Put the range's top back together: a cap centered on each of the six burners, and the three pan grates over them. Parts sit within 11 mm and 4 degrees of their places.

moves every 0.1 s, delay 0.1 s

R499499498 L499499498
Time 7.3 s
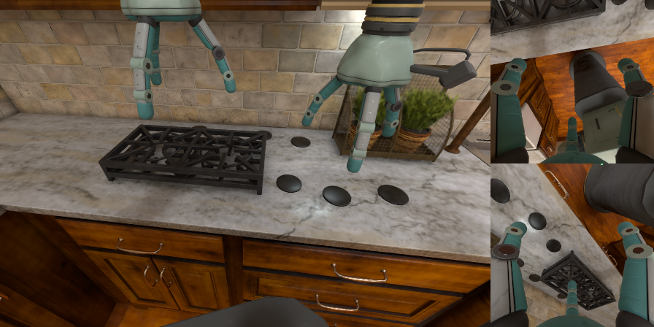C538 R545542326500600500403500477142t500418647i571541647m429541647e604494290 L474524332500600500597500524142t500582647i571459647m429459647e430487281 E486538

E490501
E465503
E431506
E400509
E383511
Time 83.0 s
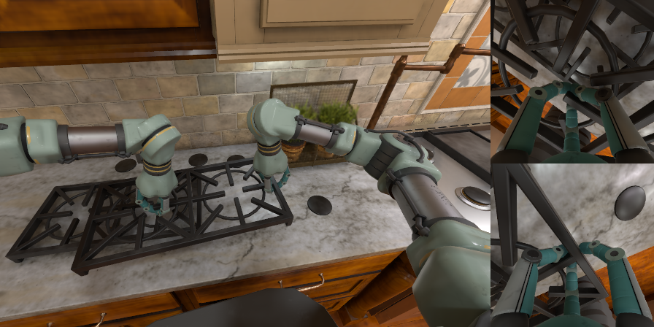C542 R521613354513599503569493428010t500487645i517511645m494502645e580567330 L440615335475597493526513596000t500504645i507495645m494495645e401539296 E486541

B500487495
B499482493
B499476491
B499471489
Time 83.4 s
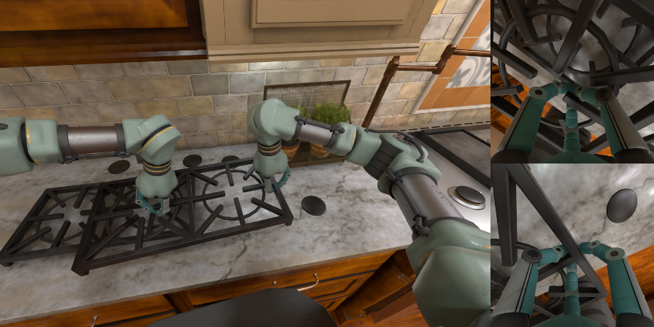C542 R521613354513599503569493428010t500487645i517511645m494502645e581567330 L440615335475597493526513596000t500504645i507495645m494495645e402539296 E486541

B499465488
B498461486
B498456484
B498452482
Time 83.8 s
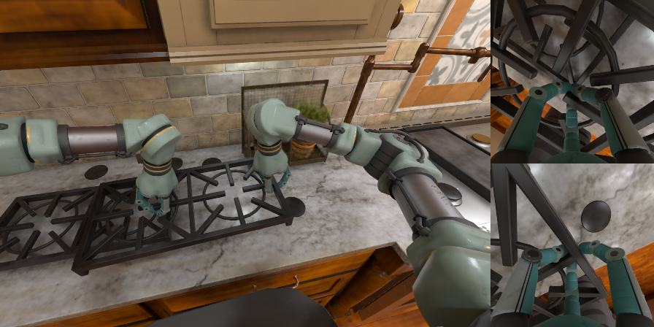C542 R521613354513599503569493428010t500487645i517511645m494502645e580567330 L440615335475597493526513596000t500504645i507495645m494495645e402539296 E486541

Rt500519489m531493476 B498448481
B498445479
B498441478
B497438477
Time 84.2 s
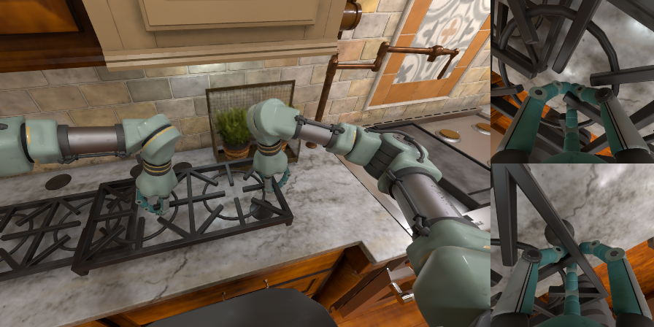C542 R521613354513599503569493428010t500487645i517511645m494502645e580567330 L440615335475597493526513596000t500504645i507495645m494495645e402539296 E486541

B497435476
B497432475
B497430474
Rt500518489i472479479m532494476 B497429474
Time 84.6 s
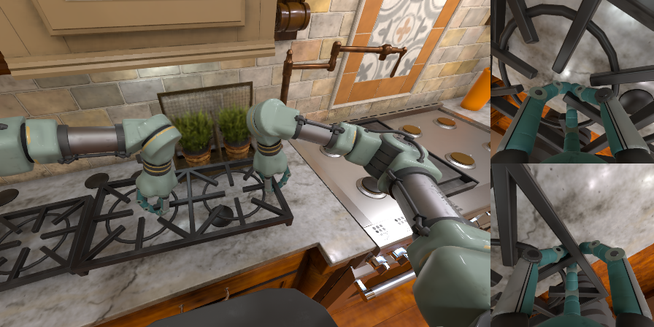C542 R521613354513599503569493428010t500487645i517511645m494502645e580567330 L440615335475597493526514596000t500504645i507495645m494495645e401539296 E486541

B497428473
B496427473
B496427473
B496427473
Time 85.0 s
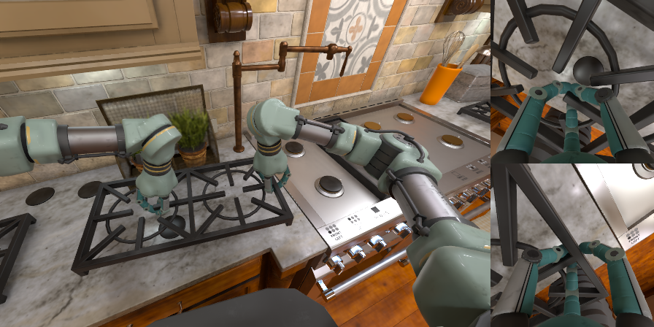C542 R521613354513599503569493428010t500487645i517511645m495502645e580567330 L440615335475596493526514596000t500504645i507495645m494495645e401539296 E486541

B497428473
B497429474
B497430475
B496432475
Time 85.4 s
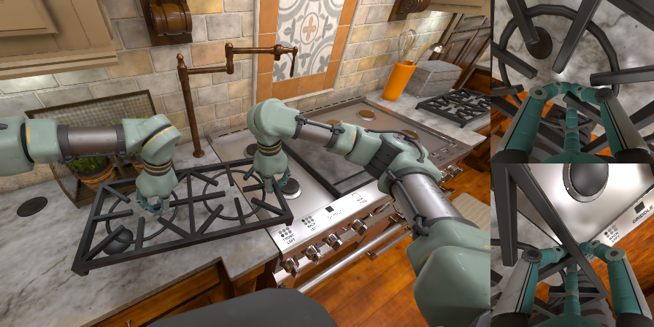C542 R520613354512599503569493428010t500487645i517511645m495502645e579567330 L440614335474596493526514596000t500504645i507495645m494495645e401539296 E486541

B497434475
Rt500518490m532495477 B497437476
B498439478
B497443479
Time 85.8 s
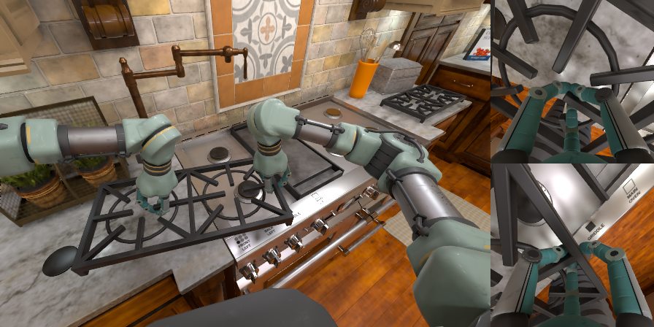C542 R520613354512599503569493428010t500487645i517511646m495503645e579567330 L440614335474596493526514596000t500504645i507495645m494496645e400539296 E486541

B498447481
B498451482
B499455483
B498459485
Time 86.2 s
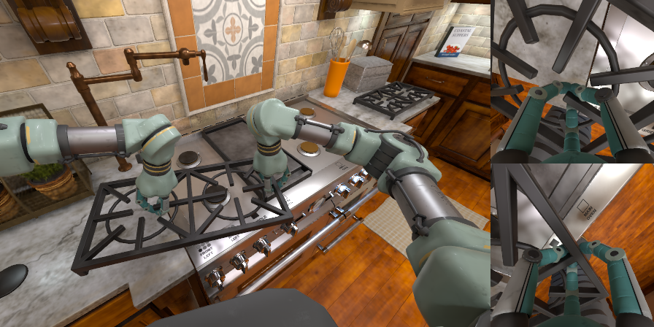C542 R520613354512599503569493428010t500487645i517511646m495503645e579567330 L439614335474596493526514596000t500504645i507495645m494496645e400539296 E486541

B498464487
B499469489
B500474490
B500480492
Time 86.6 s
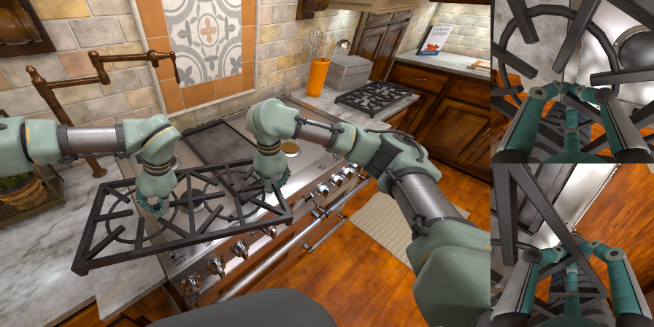C542 R520613354512599503569493428010t500487645i517511646m495503645e578567330 L439614335474596493526514596000t500504645i507495645m494496645e400539296 E486541

Rt500517490i472478478m532496477 B499485495
B499491497
hold
hold
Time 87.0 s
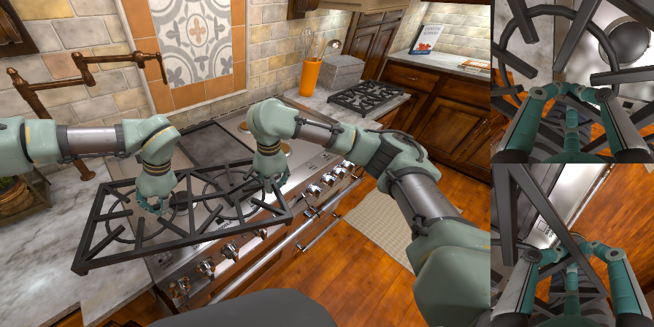C542 R520613354512599503569493428010t500487645i517511646m495503645e578567330 L439614335474596493526514596000t500504645i507495645m494496645e400539296 E486541

hold
hold
hold
hold
